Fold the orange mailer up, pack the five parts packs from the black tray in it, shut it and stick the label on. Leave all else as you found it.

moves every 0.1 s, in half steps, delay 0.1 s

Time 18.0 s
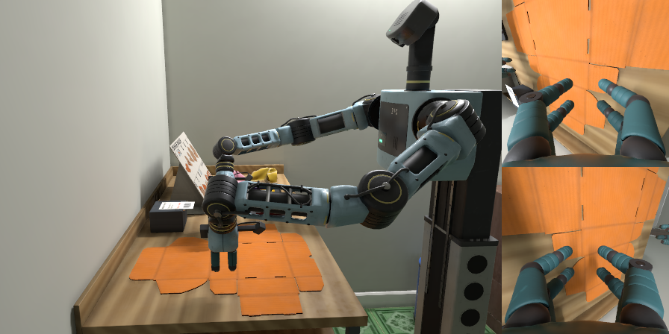C512 R475596535503584446504446416034t519475631i519525631m481525631r481475631e543540597 L479596458497584555505555416035t519526632i519475631m481475631r481526632e558551427

hold
R503522510 L504520494
R503544520 L505544484
R502564528 L505564478
R502570528 L505570476
R503566520 L503566486
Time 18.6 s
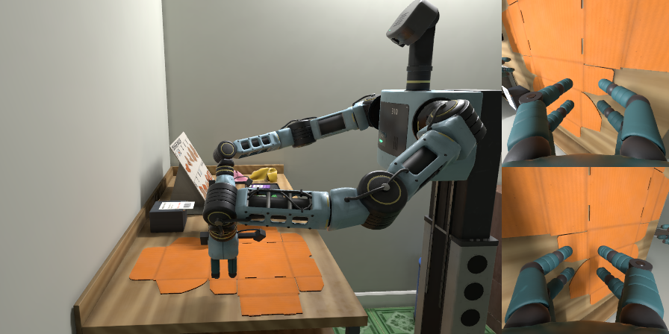C512 R475601538503584446504446416034t519475631i519525631m481525631r481475631e544542597 L480601457497584555505555417035t519526632i519475631m481475631r481526632e558552428

R504556508 L504556498
R506536496 L505536510
R505518486 L503516516
R503504486 L503504516
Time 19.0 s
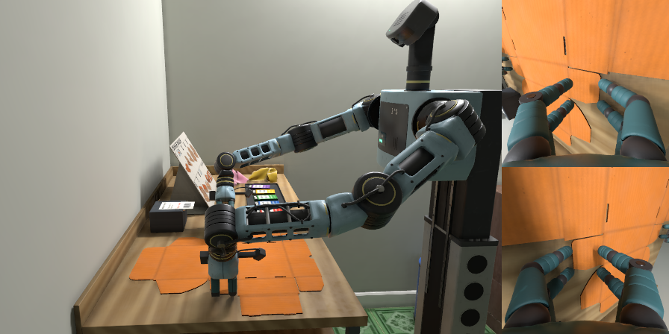C512 R475610539503584446504445416034t519475631i519525631m481525631r481475631e544546594 L479610455497584555504555417035t519526632i519475631m481475631r481526632e557553431

R503500486 L503500516
R503500490
L503502510r500500499
hold
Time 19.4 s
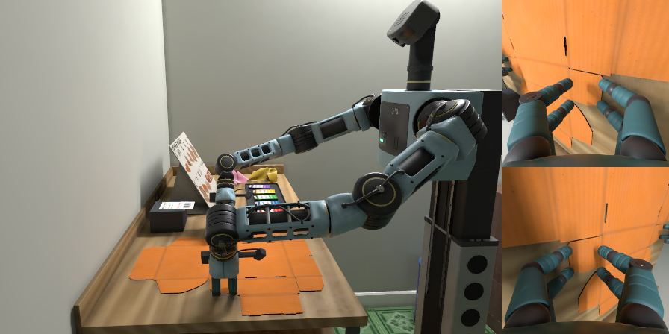C512 R475611538503584446504446416035t519474631i519525631m481525631r481474631e544546592 L480610457497584554505554416035t519526631i519475631m481475631r481526631e557553432

L502502508
Lt500498500r500498500
Rt500501500r500501500 Lt500498499
hold
R504500494t500502500
R504498494 L502500506t500498500
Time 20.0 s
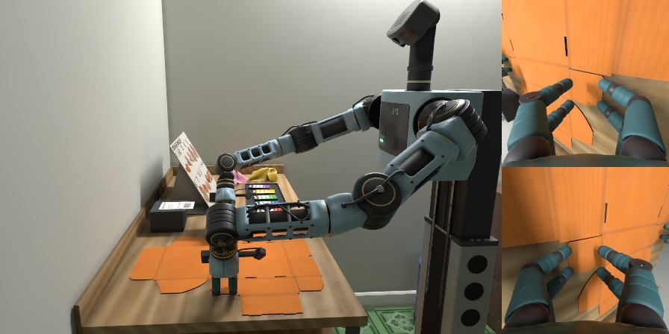C512 R475610538503584447504446416035t519474631i519525631m481525631r481474631e544546592 L480610457497584554505554416035t518526631i519475631m481475631r481526631e557553432

R504496494 L502496506
R504494494r500502500 L502494508
R504490496 L502488508
R504484496 L504484508r500497500
R504478494t500503500r500503500 L504478508
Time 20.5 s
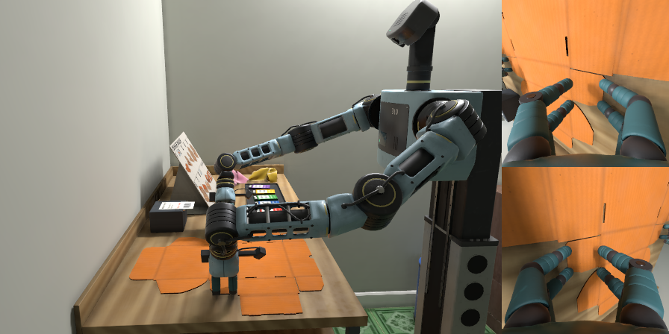C512 R475610537503584447504446416036t519473631i519525631m481525631r481473631e544545593 L480610457497584554505554416036t518527631i519475631m481475631r481527631e557554431

R506476494 L504476508t500496500
R506480494t500504499r500504499 Lr500496500
Rt500505499r500505499 L502488508
Lt501495499r500495500
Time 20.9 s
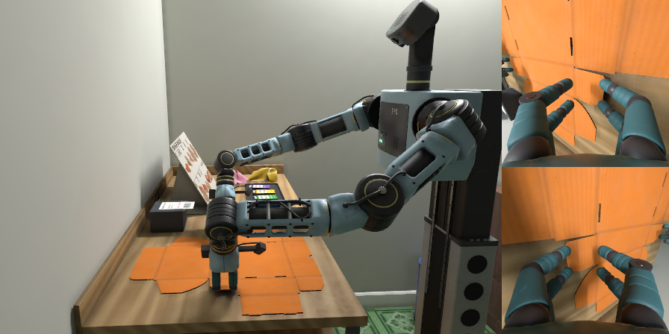C512 R475607537503584447504446416037t519472632i519525631m481525631r481472632e544545594 L480607458497584554505554416036t518527632i519475631m481475631r481527631e558554430

Rt500505499r500505499 L502496506
Rt500506499r500506499 Lt500494499
Lr500494499
Lt500494499
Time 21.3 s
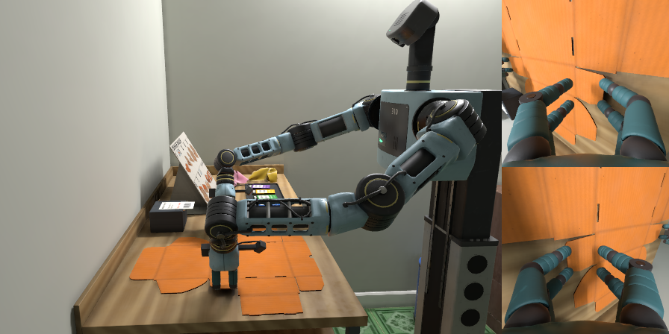C512 R475607537503584447504446416036t519473631i519525631m481525631r481473631e544544594 L480607458497584554505554416036t519527631i519475631m481475631r481527632e558553430

R504496494t500506499r500506499 L502496508
R503490492 L503488510
R503480488 L503480514r500494499
R503472482t500506499r500506499 L501472518t500494498r500494498
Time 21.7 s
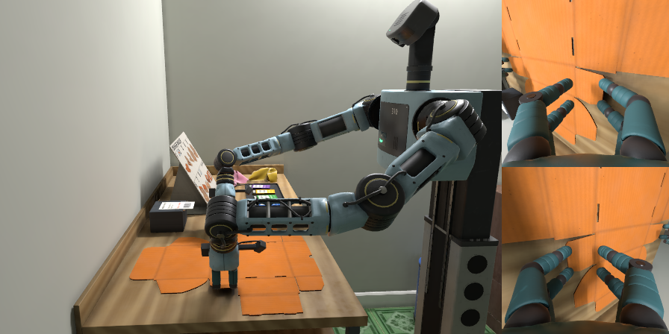C512 R475606537503585447504447416035t519474631i519525631m481525631r481474631e544544594 L480606458497584554505554416035t519526631i519475631m481475631r481526632e558553430

R505468478 L501468524e496492498
R504466472 L502466528r500494498e496492498
R504468468t500506499r500506499e491484491 L500468534e494492500
R506470464t500506499r500506499 L500472538r500495499
